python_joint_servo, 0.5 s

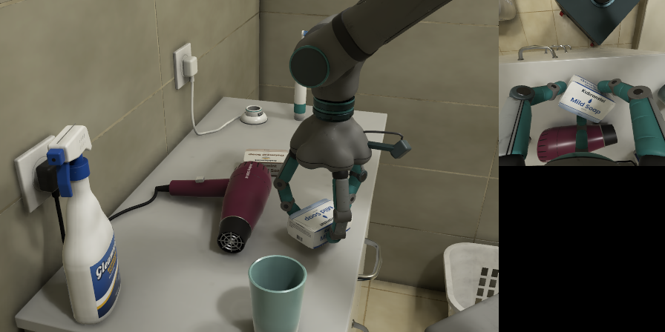R joints -34 -6 23 113 0 50 -68, 406 178 52, 0 0 -100, -20 98 0, 67, tips 0 -43 179, 38 22 179, -38 22 179. Camera -183 636 538, 78 -42 -47, -48 -88 0
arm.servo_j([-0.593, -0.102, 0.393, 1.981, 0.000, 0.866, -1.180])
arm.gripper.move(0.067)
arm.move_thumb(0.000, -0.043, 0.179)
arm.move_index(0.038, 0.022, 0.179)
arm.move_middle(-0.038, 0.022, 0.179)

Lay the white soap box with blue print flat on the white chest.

arm.servo_j([-0.521, -0.056, 0.383, 1.922, 0.004, 0.900, -1.092])
arm.gripper.move(0.053)
arm.move_thumb(0.000, -0.036, 0.176)
arm.move_index(0.027, 0.016, 0.175)
arm.move_middle(-0.028, 0.016, 0.175)
